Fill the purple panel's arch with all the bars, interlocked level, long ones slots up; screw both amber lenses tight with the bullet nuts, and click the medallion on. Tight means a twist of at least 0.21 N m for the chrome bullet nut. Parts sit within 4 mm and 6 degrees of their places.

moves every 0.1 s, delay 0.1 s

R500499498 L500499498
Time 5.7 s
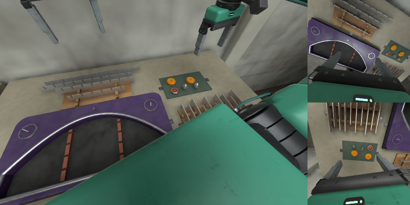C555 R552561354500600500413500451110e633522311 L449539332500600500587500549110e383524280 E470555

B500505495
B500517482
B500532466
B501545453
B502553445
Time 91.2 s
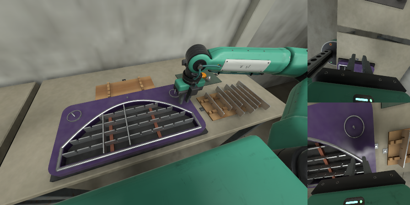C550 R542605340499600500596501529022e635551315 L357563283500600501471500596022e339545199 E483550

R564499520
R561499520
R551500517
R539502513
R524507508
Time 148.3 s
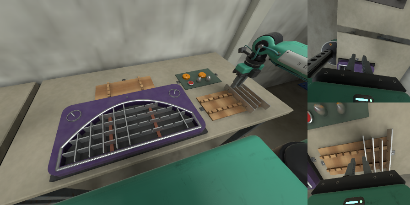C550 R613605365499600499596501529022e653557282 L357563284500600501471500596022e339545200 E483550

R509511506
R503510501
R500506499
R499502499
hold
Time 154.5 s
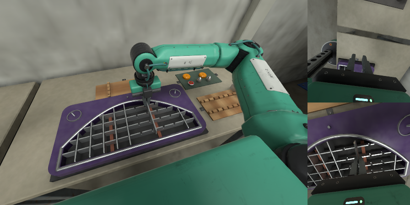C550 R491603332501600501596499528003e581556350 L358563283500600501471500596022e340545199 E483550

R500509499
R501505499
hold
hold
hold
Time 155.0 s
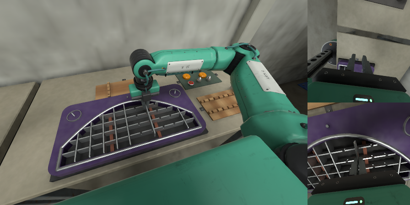C550 R490606331500600501596500528003e581558350 L357563283500600501471500596022e340545199 E483550

hold
R502499500
R503499500
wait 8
R500504501500499500500
R500509501
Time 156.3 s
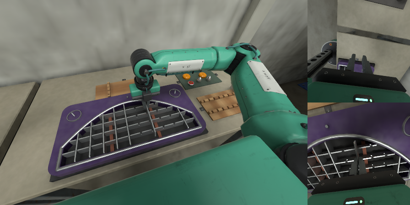C550 R491606332500600501596500528003e581558350 L357563283500600501471500596022e340545199 E483550

R500513501
R500515500
R500516499
R501515499
R501513500
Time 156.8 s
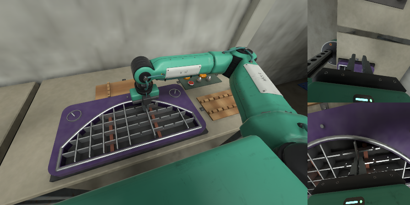C550 R490614332501600501596499529003e581563350 L357563283500600501471500596022e340545199 E483550

R501511500500500501500
R501507500
R501503500
hold
hold
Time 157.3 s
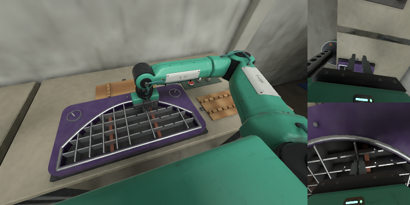C550 R490618332500600501596500529003e581565350 L357563283500600501471499596022e340545200 E483550

R501501500499500500519
R501500500
hold
hold
hold
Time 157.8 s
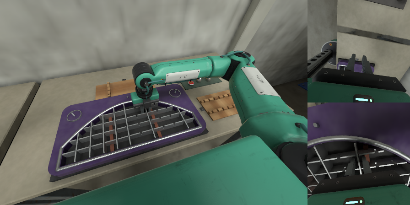C550 R490618332500600500596500529022e581565350 L358563283500600501471500596022e340545200 E483550

hold
hold
R501492500
R502484500
R504474500
R509469501
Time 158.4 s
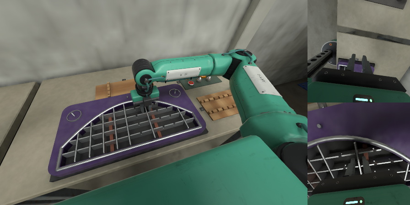C550 R491612332500600500596500529022e582562350 L358563283500600500471500596022e340545199 E483550

R522476505
R535487509e536490490
R549495513
R558498516
R562500516
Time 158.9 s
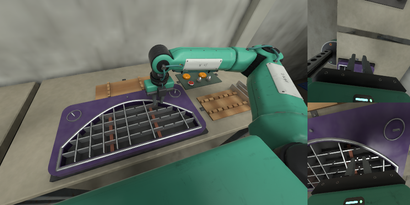C550 R511605338499600500596501529022e604558341 L358563283500600501471500596022e340545199 E483550

R562500517501500499500
R562499517
R562499517e549498458
R562500517e546497455
R562500517e540498455
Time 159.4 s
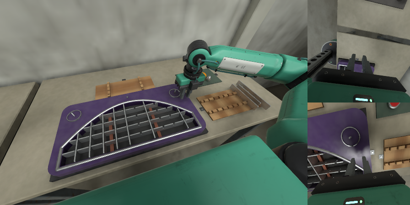C550 R544605347500600500596500529022e632558319 L357563283500600501471500596022e339545200 E483550

R562499517
R562499517
R561499517
R561499517
R562499517
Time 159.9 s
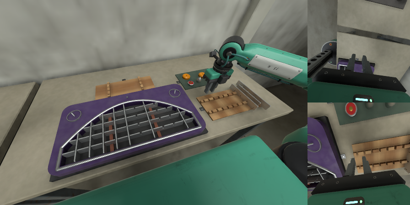C550 R577605356500600500596500529022e647557296 L357563284500600501471500596022e339545200 E483550

R562499517
R561499517
R561499517
R561499517
R560499517501501500500
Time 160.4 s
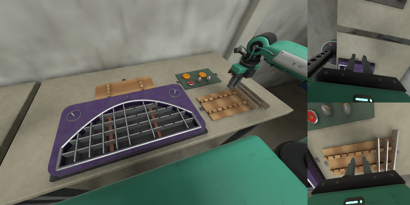C550 R611605365500600500596500529022e652556282 L357563284500600501471500596022e339545200 E483550

R557499517
R553500515
R542502512
R530503509
R516507505
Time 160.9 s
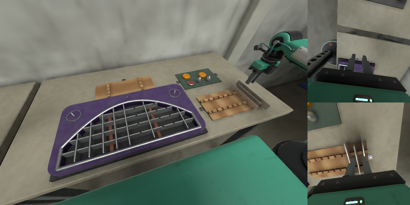C550 R637606372500600500596500529022e653556281 L357563284500600501471500596022e339545200 E483550

R507510502
R502509500500500500500
R500505500
hold
hold
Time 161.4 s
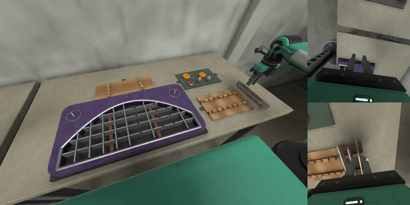C550 R639610373500600500596500529022e653556281 L357563284500600500471500596022e339545200 E483550

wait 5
R499499498
R498499498
hold
hold
hold
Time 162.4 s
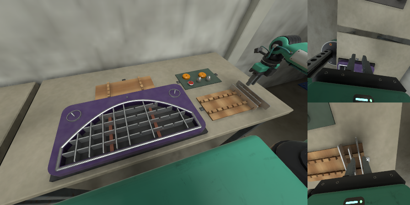C550 R638610372500600500596500529022e653556281 L357563284500600500471500596022e339545200 E483550

R501505499
R502512498500499499500
R501517498
R500517498
R500515499
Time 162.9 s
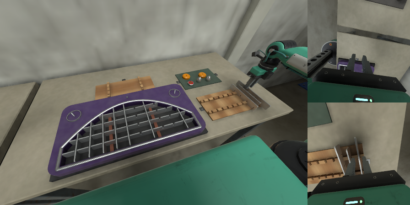C550 R639616372501600500596499530022e653556281 L357563284500600500471500596022e339545200 E483550

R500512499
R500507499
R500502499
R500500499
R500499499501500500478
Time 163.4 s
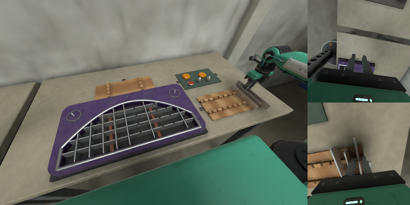C550 R639620372501600500596499530022e653556281 L357563284500600500471500596022e339545200 E483550

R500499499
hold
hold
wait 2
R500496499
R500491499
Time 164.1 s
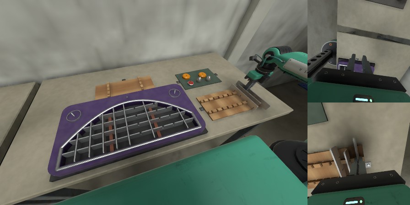C550 R639620372501600500596499530003e653556280 L357563284500600500471500596022e339545200 E483550

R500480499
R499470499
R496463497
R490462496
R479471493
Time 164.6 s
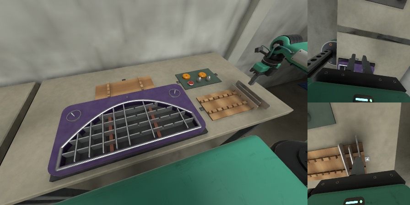C550 R637605371501600501596499529000e653556280 L357563284500600500471500596022e339545200 E483550

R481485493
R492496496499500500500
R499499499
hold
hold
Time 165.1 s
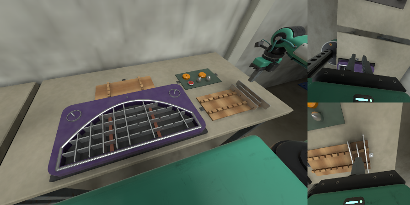C550 R632601370501600500596499529000e653556280 L357563284500600500471500596022e339545200 E483550

R503501500500500500522
R507504501
R513509503
R517514504
R513515503500501501500
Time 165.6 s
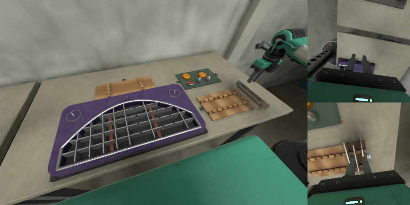C550 R637605372501600500596500529022e653556280 L357563284500600500471500596022e339545200 E483550

R507513501
R502509499
R500504499
hold
hold
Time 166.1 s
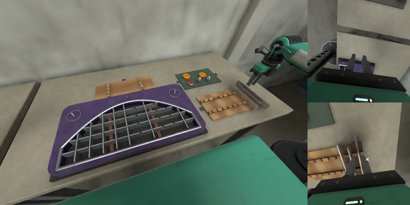C550 R639610372500600500596500528022e653556280 L357563284500600500471500596022e339545200 E483550

R500499499
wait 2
R500505499
R500512499501499499500
R501517499
R501518499
R500515499
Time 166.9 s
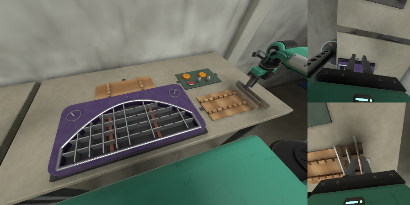C550 R639616372501600500596499529022e653556280 L357563284500600500471500596022e339545200 E483550

R499512499
R500507499
R500503499
hold
hold
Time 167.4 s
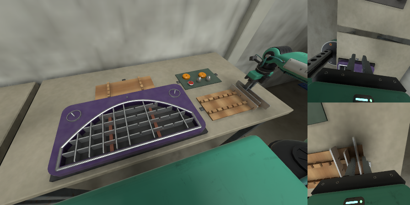C550 R639620372501600500596499529022e653556280 L357563284500600500471500596022e339545200 E483550

R500499499500500500478
hold
hold
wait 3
R500496499
R500491499
